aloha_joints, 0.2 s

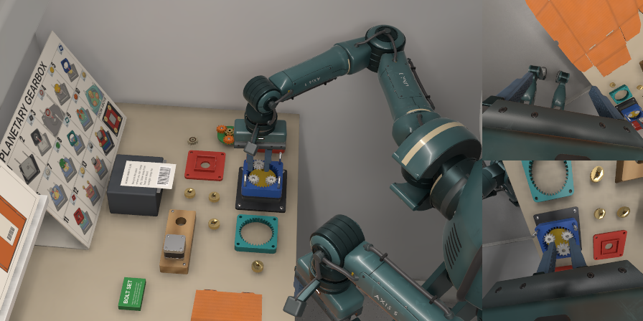R joints 81 118 -82 117 -86 88 -57, 221 -534 96, 0 0 -100, 83 -56 -1, 25. L joints 113 1 -88 79 112 -96 79, 410 -73 247, 0 0 -100, 0 -100 0, 110. Torso joints 318. Base. Camera 877 372 1268, -39 -58 -72, -84 54 2
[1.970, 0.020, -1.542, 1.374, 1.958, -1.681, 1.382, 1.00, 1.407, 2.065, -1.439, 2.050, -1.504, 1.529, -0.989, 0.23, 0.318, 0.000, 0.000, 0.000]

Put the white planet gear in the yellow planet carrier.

[1.966, 0.021, -1.544, 1.377, 1.955, -1.677, 1.383, 1.00, 1.429, 2.122, -1.537, 2.042, -1.544, 1.466, -1.022, 0.14, 0.320, 0.000, 0.000, 0.000]
